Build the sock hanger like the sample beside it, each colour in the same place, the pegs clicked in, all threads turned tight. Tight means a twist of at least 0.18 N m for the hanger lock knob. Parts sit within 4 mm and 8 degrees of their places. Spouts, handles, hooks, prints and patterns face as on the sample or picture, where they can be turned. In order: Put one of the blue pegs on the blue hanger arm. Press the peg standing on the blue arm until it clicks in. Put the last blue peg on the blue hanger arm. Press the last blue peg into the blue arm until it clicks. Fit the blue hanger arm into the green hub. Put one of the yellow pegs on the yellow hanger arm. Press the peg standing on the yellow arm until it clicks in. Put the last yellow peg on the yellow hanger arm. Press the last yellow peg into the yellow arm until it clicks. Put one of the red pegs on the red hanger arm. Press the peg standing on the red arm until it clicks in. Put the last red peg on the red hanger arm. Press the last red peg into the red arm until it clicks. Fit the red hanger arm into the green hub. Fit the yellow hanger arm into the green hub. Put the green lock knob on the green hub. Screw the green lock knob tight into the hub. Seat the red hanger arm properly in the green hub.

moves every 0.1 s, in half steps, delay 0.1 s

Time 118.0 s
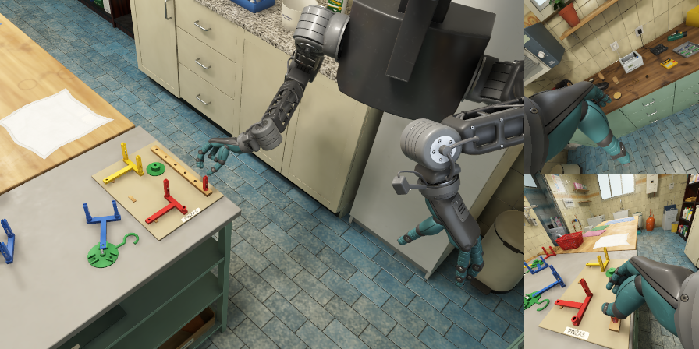C545 R477760503449570450430500571027t516526624i523567625m506568625r490540566e555720592 L590673368490600499422493562096t515512623i521394624m504394625r487393622e659614418

R504544498
R502548499501500502500m500495500e500504494
R500542500t500504500i500496500m500495500e496504495
R500528500i500496500m500495500
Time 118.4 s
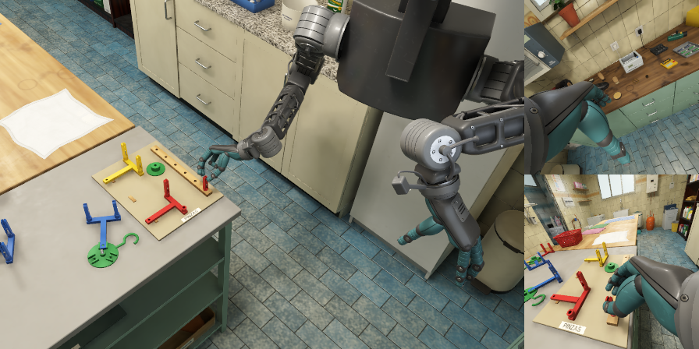C545 R477770503449570450430499571019t515530624i523564625m506563625r490540566e555721591 L590673368490600499422493562096t515512623i521394624m504394625r487393622e659614418

R500514500t500503500i500496500m500495500
Rt500504500i500496500m500494500
Ri500496500m500494500
Rt500504500i500496500m500494499
